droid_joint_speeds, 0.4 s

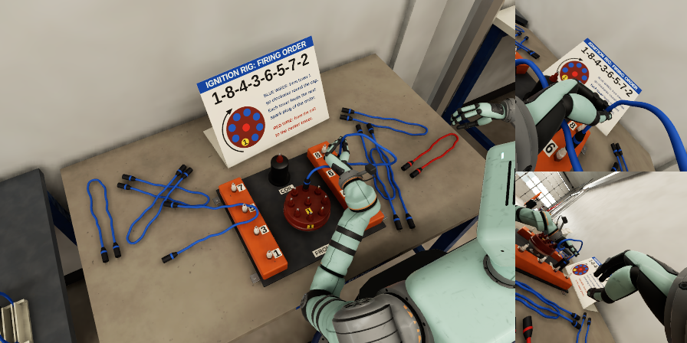R joints -5 69 15 101 -53 68 84, 418 -361 213, 37 59 -72, 34 64 69, 22, tips 13 22 105, 20 57 106, 5 57 105. L joints 28 4 -41 106 -28 -63 161, 530 -45 189, 70 -72 -2, -72 -70 5, 0, tips 12 -33 105, 20 -40 105, 5 -39 106. Torso joints 258. Base. Camera 5 449 1052, 52 -23 -83, -44 -90 -3

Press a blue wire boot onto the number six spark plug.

[0.00, 0.00, 0.00, 0.00, 0.00, 0.00, 0.00, 0.73, 0.000, 0.000, 0.000, 0.000, 0.000, 0.000, 0.000, 0.000, 0.000, 0.02, 0.04, -0.11, -0.08, -0.20, 0.00, 0.09, 1.00, 0.000, 0.000, 0.000, 0.000, 0.000, 0.000, 0.000, 0.000, 0.000, 0.000, 0.000, 0.000, 0.000]
